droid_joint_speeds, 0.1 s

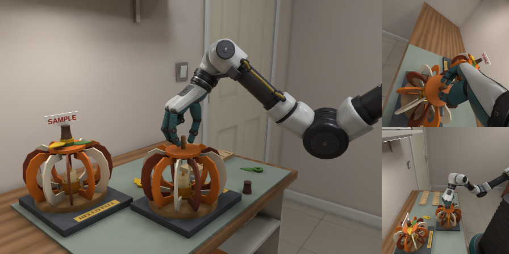R joints 37 21 94 42 -99 -27, 560 -290 200, 0 -1 -100, 79 61 0, 23, tips 15 27 124, 24 65 125, 6 66 125, -10 42 58, -22 41 52. Torso joints 449. Base. Camera 414 421 422, 17 -95 -25, -98 -18 1

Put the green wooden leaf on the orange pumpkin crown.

[0.00, 0.00, 0.00, 0.00, 0.00, 0.00, 0.72, 0.000, 0.000, 0.000, 0.000, 0.000, 0.000, 0.000, 0.000, 0.000, -0.009, 0.013, 0.026, 0.013, -0.018, 0.036, 0.000, 0.000, 0.000, 0.00]
